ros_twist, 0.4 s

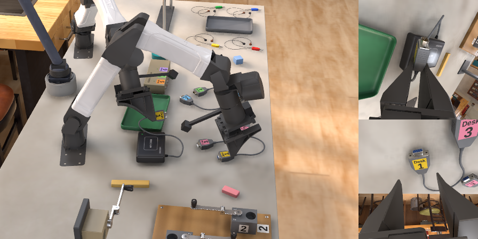R 495 -402 846, 36 4 -93, -14 99 -1, 58. L 292 -279 868, 17 -62 -76, 4 -77 64, 14. Camera 226 -1547 1778, 9 81 -59, 100 -9 2

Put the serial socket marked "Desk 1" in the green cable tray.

right_twist: {linear: {x: -0.023, y: 0.010, z: -0.025}, angular: {x: 0.02, y: 0.05, z: 0.00}}
right_gripper: {position: 0.058}
left_twist: {linear: {x: 0.000, y: 0.000, z: 0.000}, angular: {x: 0.00, y: 0.00, z: 0.00}}
left_gripper: {position: 0.009}
